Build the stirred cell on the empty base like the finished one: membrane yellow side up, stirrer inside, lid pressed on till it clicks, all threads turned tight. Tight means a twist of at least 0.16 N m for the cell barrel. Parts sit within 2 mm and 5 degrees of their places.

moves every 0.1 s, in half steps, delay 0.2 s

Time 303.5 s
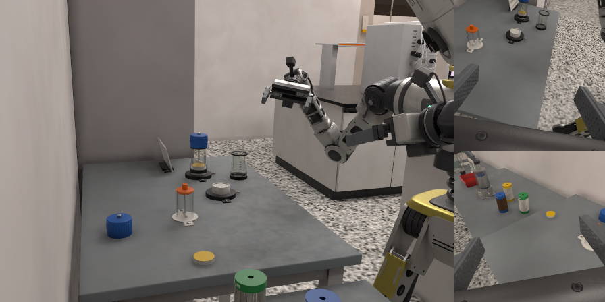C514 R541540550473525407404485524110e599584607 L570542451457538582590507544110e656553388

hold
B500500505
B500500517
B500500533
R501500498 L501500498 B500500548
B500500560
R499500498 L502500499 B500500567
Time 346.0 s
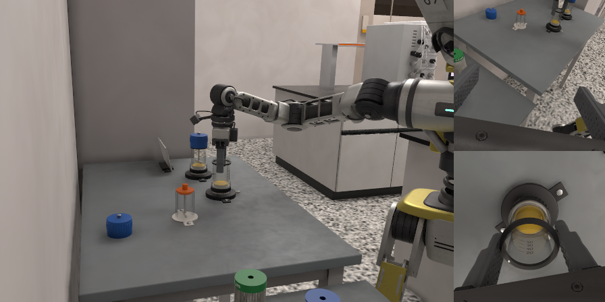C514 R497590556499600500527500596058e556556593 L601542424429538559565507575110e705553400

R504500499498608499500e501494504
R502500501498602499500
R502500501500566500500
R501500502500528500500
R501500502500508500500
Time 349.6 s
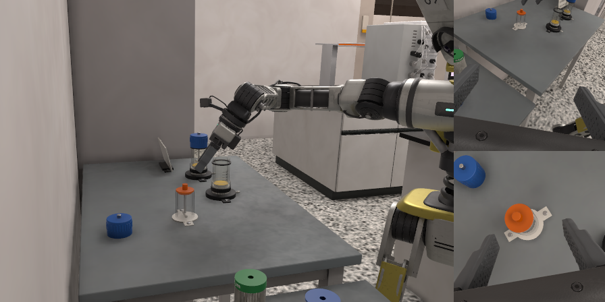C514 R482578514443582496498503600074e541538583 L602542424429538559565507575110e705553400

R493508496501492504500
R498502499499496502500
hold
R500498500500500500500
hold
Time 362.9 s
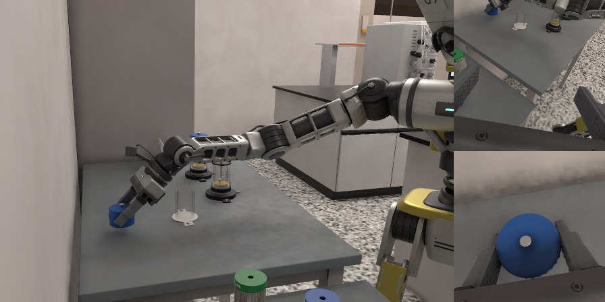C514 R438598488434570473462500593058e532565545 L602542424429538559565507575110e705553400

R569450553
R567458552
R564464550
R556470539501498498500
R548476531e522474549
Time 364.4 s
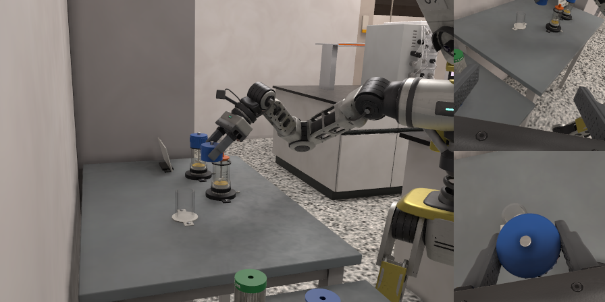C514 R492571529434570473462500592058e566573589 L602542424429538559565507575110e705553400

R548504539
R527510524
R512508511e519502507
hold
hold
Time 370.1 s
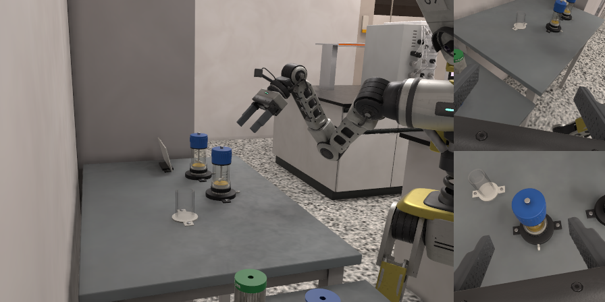C514 R515559562435571473462500592086e589579595 L602542424429538559565507575110e705553400

done
